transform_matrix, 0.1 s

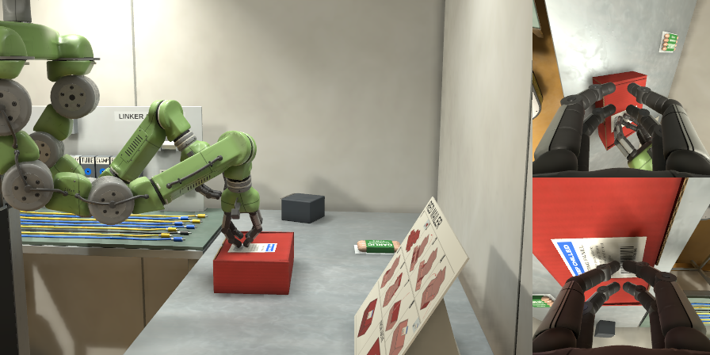R 532 93 99, 1 34 -94, -100 0 -1, 2, tips 18 -9 145, 18 10 146, -18 10 146, -18 -10 147. L 454 247 190, 59 0 -81, 81 1 59, 16, tips 19 16 147, 18 -16 146, -18 -16 147, -18 16 146. Base. Camera 736 -1481 531, -9 98 -17, 100 9 -1
right matrix: 0.004 -1.000 0.009 0.532 -0.941 0.000 0.339 0.093 -0.339 -0.010 -0.941 0.099; gripper: 0.002; thumb: 0.018 -0.009 0.145; index: 0.018 0.010 0.146; middle: -0.018 0.010 0.146; ring: -0.018 -0.010 0.147
left matrix: -0.006 0.811 0.585 0.454 1.000 0.006 0.001 0.247 -0.003 0.585 -0.811 0.190; gripper: 0.016; thumb: 0.019 0.016 0.147; index: 0.018 -0.016 0.146; middle: -0.018 -0.016 0.147; ring: -0.018 0.016 0.146
base: 0.000 0.000 0.000

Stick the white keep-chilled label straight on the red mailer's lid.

right matrix: 0.002 -1.000 0.001 0.532 -0.940 -0.001 0.341 0.093 -0.341 -0.002 -0.940 0.089; gripper: 0.006; thumb: 0.018 -0.012 0.149; index: 0.018 0.010 0.148
left matrix: -0.006 0.812 0.584 0.456 1.000 0.007 0.001 0.247 -0.003 0.584 -0.812 0.189; index: 0.018 -0.015 0.146
